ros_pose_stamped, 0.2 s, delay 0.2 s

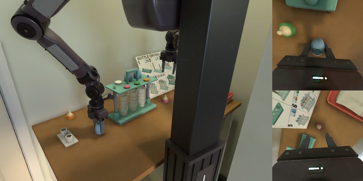R 389 -291 211, 13 -3 -99, -76 -64 -8, 53. L 305 197 21, 0 0 -100, -97 -22 0, 47. Base. Camera -421 394 556, 79 -45 -41, -50 -87 -1
right_pose: {position: {x: 0.3888, y: -0.2910, z: 0.2107}, orientation: {x: -0.903, y: 0.423, z: -0.067, w: 0.016}}
right_gripper: {position: 0.0535}
left_pose: {position: {x: 0.3045, y: 0.1971, z: 0.0209}, orientation: {x: -0.782, y: 0.623, z: 0.003, w: 0.001}}
left_gripper: {position: 0.0466}
base: {forward: 0.0000, left: 0.0000, turn_left: 0.000}

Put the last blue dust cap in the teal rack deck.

right_pose: {position: {x: 0.3890, y: -0.2910, z: 0.2107}, orientation: {x: -0.903, y: 0.423, z: -0.067, w: 0.016}}
left_pose: {position: {x: 0.3043, y: 0.1969, z: 0.0230}, orientation: {x: -0.782, y: 0.623, z: 0.003, w: 0.001}}
left_gripper: {position: 0.0355}
base: {forward: -0.0002, left: 0.0002, turn_left: 0.000}
